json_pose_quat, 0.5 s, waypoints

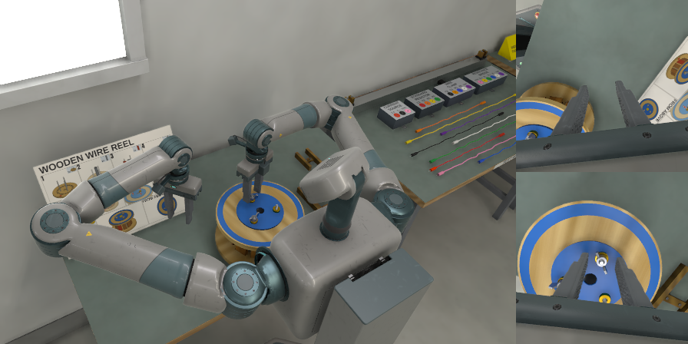R 456 -46 1031, 0 0 -100, 34 -94 0, 48. L 453 216 1068, 0 0 -100, 78 63 -1, 48. Base. Camera -363 559 2115, 57 -43 -69, -54 -84 8
{"right": {"position": [0.456, -0.046, 1.031], "rotation": [0.000, 0.985, 0.174, 0.002], "gripper": 0.048}, "left": {"position": [0.453, 0.216, 1.068], "rotation": [0.001, -0.431, -0.902, 0.002], "gripper": 0.048}, "base": [0.000, 0.000, 0.000]}

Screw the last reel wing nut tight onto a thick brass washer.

{"right": {"position": [0.458, -0.152, 1.059], "rotation": [0.002, 0.992, 0.123, 0.004]}}
